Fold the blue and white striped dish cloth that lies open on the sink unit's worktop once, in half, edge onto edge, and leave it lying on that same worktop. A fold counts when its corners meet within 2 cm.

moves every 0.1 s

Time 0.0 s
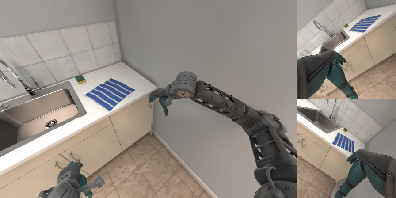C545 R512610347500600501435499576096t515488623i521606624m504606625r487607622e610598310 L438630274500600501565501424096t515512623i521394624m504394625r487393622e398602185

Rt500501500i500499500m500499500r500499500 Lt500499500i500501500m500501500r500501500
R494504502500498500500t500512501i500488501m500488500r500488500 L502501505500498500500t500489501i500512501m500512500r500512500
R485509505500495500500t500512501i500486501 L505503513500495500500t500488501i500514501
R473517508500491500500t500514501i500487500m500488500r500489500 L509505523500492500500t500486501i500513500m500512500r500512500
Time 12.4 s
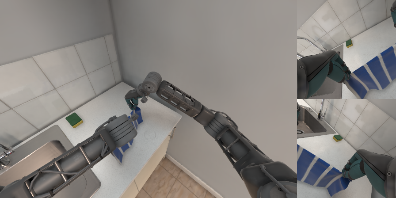C545 R476625359499600500408499540000t515542625i522552626m506549625r487547621e578610317 L455625308499600500592501461000t513461624i522452625m509449627r488453622e420572228

R462533516 L461534517
R463532516 L461533516
R462531516 L461533516
R463532516 L461534516
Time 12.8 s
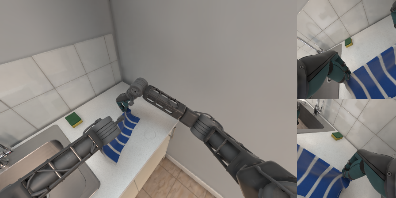C545 R461636365500600500408500539000t515542625i522552626m506550625r487547621e563613317 L440636314499600500592501461000t513461624i521452625m509449627r488453622e417577226

R466532514 L465534514
R471531513 L469533513
R476528511 L474531511
R480525509 L478527509
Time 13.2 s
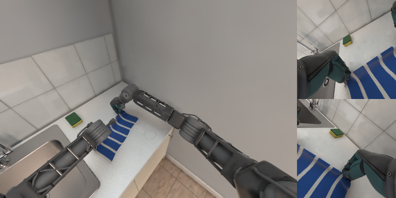C545 R450648370500600500408500539000t515542625i522552626m506550625r487547621e549613315 L428648319499600500592501461000t513461624i521452625m509449627r488453622e418583225

R484519507 L483521507
R488514505 L487517505
R493508504 L492510503
hold
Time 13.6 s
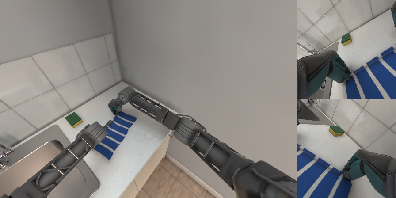C545 R445653372500600500408500540000t515542625i522552626m506550625r487547621e542612313 L423653321499600501592501461000t513460624i521453625m509448627r488453622e419587226

hold
hold
hold
hold
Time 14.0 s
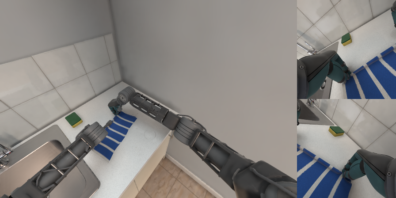C545 R445653372499600500408499539000t515542625i522552626m506550625r487547621e542612313 L423654321499600501592501461000t513460624i521453625m509448627r488453622e419587226

hold
hold
hold
hold
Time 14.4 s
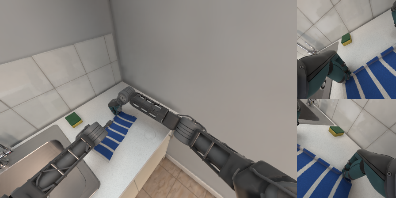C545 R445653372499600500408499540000t515542625i522552626m506550625r487547621e542612313 L423654321499600501592501461000t513460624i521453625m509448627r488453622e419587226

hold
R500500500t504532483i497478489m499493495r500503501 Lt506469484i498516492m496512493r500497500
Rt502510494i499496497m498507499r500508501 Lt504490495i499498499m496499497r499489501
Rt500484500i499517500m499518501r499524501 Lt503515500i500476502m498485499r498472502
